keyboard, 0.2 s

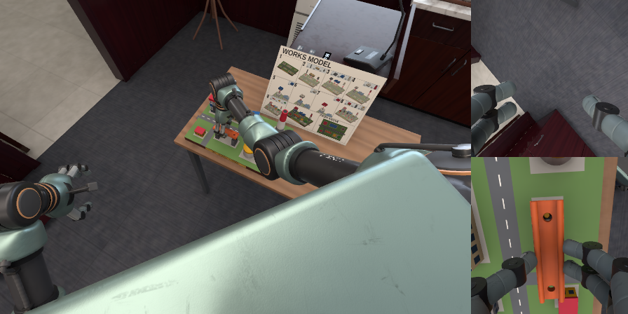R -40 728 507, 0 100 0, -47 0 -89, 23, tips 0 -20 145, 12 20 146, -12 20 146. L -387 525 179, -18 89 42, 19 45 -87, 66, tips 0 42 145, 12 -41 147, -12 -41 147. Base. Camera 830, 0 89 46, 100 0 0

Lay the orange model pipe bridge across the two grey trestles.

R> f7 w1 x15
